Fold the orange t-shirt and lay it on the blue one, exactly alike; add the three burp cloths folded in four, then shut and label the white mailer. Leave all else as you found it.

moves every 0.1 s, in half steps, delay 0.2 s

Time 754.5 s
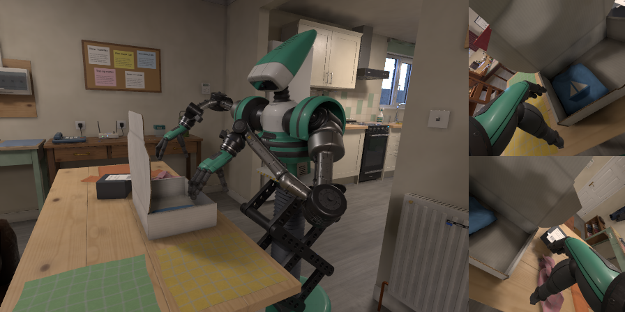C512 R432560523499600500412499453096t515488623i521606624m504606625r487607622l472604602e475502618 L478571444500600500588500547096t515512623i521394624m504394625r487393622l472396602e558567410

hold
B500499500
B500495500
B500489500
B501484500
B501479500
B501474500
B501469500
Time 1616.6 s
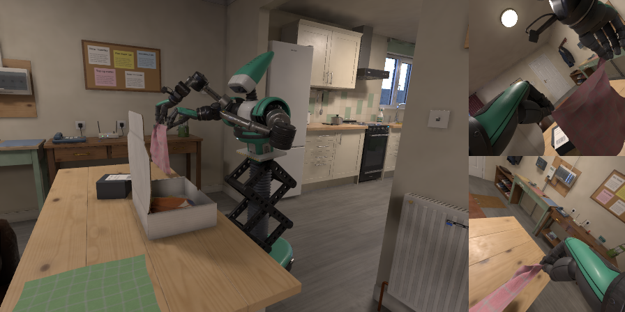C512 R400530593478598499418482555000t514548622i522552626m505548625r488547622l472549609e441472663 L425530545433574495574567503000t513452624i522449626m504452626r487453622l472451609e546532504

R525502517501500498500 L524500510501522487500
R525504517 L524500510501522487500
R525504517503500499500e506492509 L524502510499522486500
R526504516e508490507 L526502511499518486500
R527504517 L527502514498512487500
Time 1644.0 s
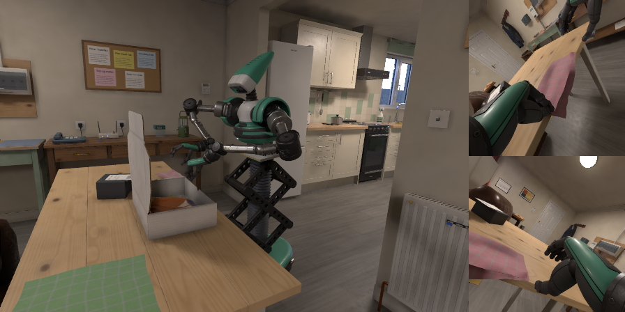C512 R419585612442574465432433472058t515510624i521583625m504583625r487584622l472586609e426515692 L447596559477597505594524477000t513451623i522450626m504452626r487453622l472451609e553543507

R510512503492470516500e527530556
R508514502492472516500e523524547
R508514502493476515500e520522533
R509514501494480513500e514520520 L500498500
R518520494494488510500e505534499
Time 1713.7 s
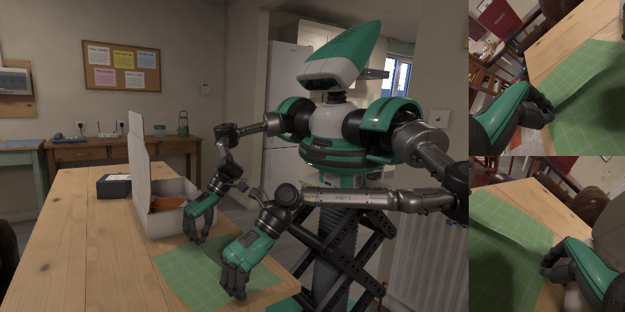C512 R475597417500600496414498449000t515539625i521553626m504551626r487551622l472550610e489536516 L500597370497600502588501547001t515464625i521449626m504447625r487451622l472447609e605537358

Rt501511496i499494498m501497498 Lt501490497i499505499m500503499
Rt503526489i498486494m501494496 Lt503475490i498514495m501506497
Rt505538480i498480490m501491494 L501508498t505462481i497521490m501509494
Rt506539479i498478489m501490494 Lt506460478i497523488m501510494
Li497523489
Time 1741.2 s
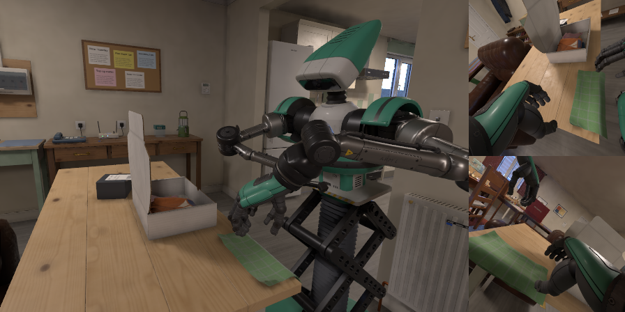C512 R519583426450580465434439456058t515510625i521583625m504583625r488584622l472586609e493539505 L511561370509598518592499461042t515481624i521425625m504425625r487424621l473422609e611526356

R526524483490500517500e534550483 L494478499507528497500
R525526482490498517500e533548487 L494478499507526497500
R525528482489498514500e534548490 L494480499505526496500
R522528483489500514500e534548495 L494480499505524496500
R518528485490500513500e533544499 L494482499505524496500
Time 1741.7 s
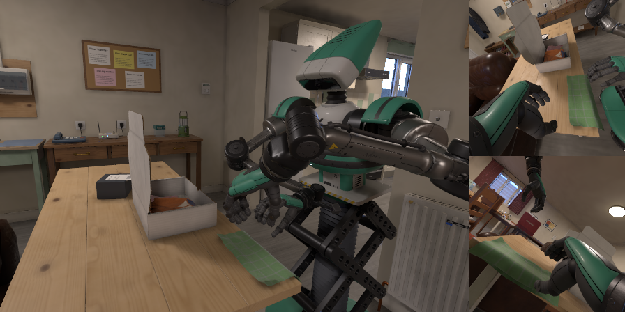C512 R526589421437565457447424463058t515510625i521583625m504583625r488584622l472586609e501552498 L509555369515597521579501439042t515481624i521425625m504425625r487424621l473422609e600526357

R514530488490498513500e531542503 L496482502505524496500
R511532490493498512500e531540507 L496484502505522496500
R505532489494500510500e529536510 L496486502504518498500
R498532487493500508500e528534515 L497486505504516498500
R494534487493498508500e525532517 L497488505502516497500
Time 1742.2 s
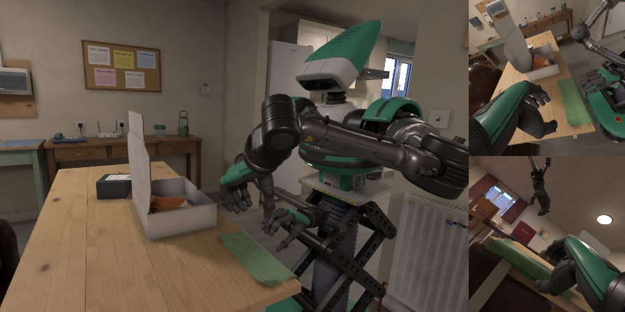C512 R530597417430553453456415470058t515510625i521583625m504583625r488584622l472586609e510564498 L508551369523595521564502423042t515481624i521425625m504425625r487424621l473422609e589525360

R490532489496500507500e521526515 L497490505502514497500
R494518494498500503500e513516510 L497494505501508498500
hold
R500500500
hold
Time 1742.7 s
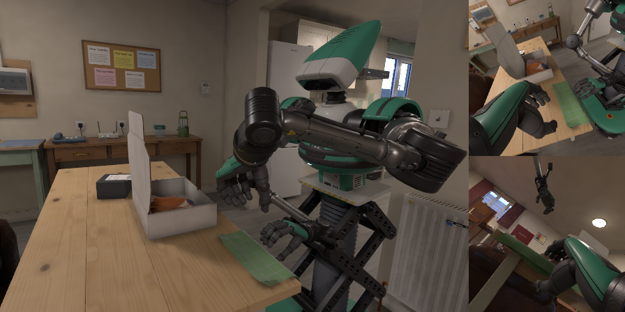C512 R528603414427547451461412474058t515510625i521583625m504583625r488584622l472586609e517572501 L508548371527594520555502416042t515481624i521425625m504425625r487424621l473422609e582523362

hold
R497498498
R493500496
R490500494e500502507
R490500494e501504510
R490500497e500502507
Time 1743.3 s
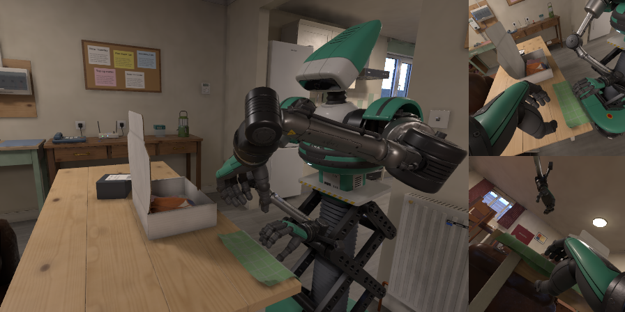C512 R527603413427547451461412474058t515510625i521583625m504583625r488584622l472586609e517572501 L508548371527594520555502416042t515481624i521425625m504425625r487424621l473422609e582523362

R490500497e500502504
R490498494e500502504
R490500494
R490500497
R491498495
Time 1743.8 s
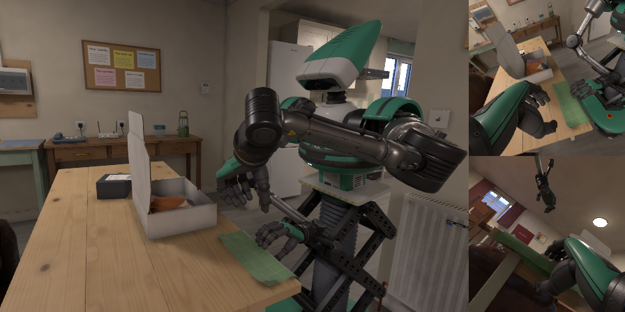C512 R524603412427547451461412474058t515510625i521583625m504583625r488584622l472586609e517573503 L508548371527594520555502416042t515481624i521425625m504425625r487424621l473422609e582523362

R491498495e501502505
R491498495e502504508
R490500497e500504504
R490500494e500502504
R490500494e500502504
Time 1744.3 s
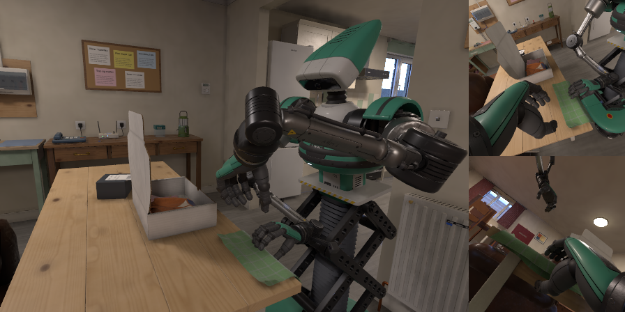C512 R521603410427547451461412473058t515510625i521583625m504583625r488584622l472586609e517573504 L508548371527594520555502416042t515481624i521425625m504425625r487424621l473422609e582523362

R491500495e500502504
R490500497e500502504
R489498495e501502505
R490498494e503504507
R493496496e505506508
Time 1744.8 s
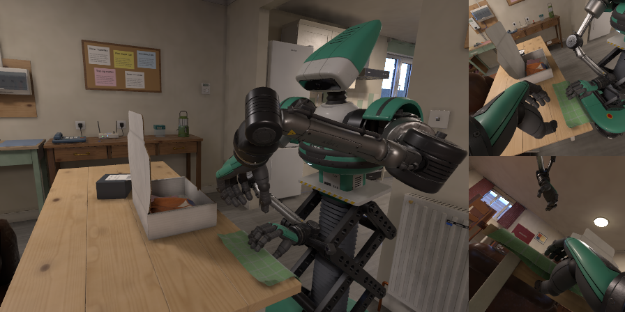C512 R518603409427547451461412474058t515510625i521583625m504583625r488584622l472586609e517573505 L508548371527594520555502416042t515481624i521425625m504425625r487424621l473422609e582523362

R498492499e504506509
R504490500e504506509
R507490504
R509492505
R510494506
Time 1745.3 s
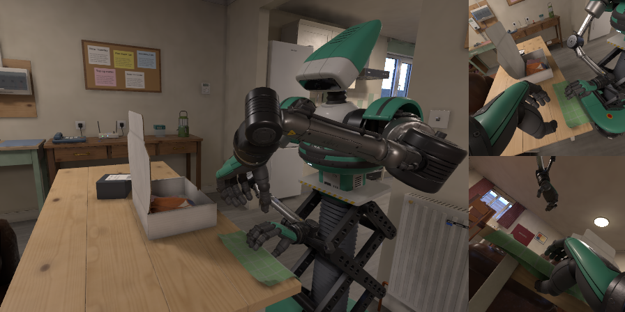C512 R517602408427547451461412473058t515510625i521583625m504583625r488584622l472586609e518575507 L508548371527594520555502416042t515481624i521425625m504425625r487424621l473422609e582523362

R510494506e506506509
R509494505e508508510
R507494504e506508509
R507492504498500499500e506508509
R505494503e505506508
